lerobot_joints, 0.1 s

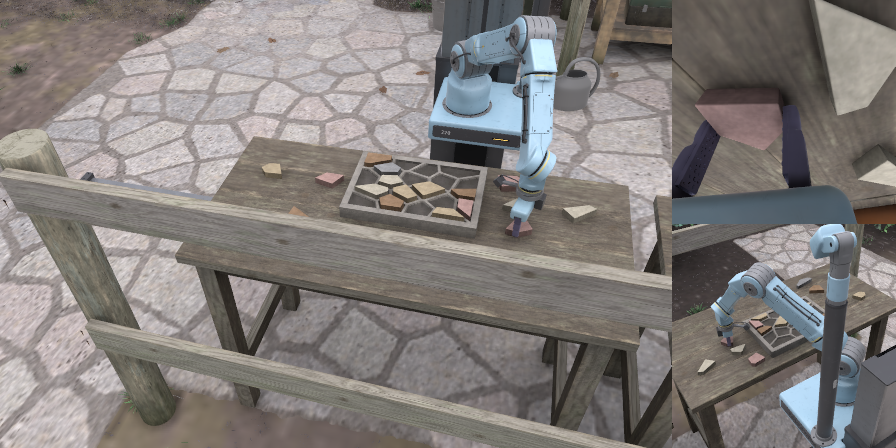R joints -32 50 -12 92 3 46 -75, 575 237 25, 0 0 -100, -97 24 0, 58. Torso joints 520. Base. Camera 1862 172 1184, -68 -26 -69, -30 95 -6
{"j1.pos": -32.5, "j2.pos": 50.2, "j3.pos": -12.3, "j4.pos": 91.7, "j5.pos": 2.9, "j6.pos": 46.2, "j7.pos": -75.0, "grip.pos": 80, "t1.pos": 520.1, "forward.pos": 0.0, "left.pos": 0.0, "turn_left.pos": 0.0}

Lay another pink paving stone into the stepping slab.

{"j1.pos": -32.1, "j2.pos": 48.7, "j3.pos": -12.6, "j4.pos": 92.7, "j5.pos": 2.7, "j6.pos": 46.7, "j7.pos": -74.8, "grip.pos": 67, "t1.pos": 520.3, "forward.pos": 0.0, "left.pos": -0.1, "turn_left.pos": 0.0}
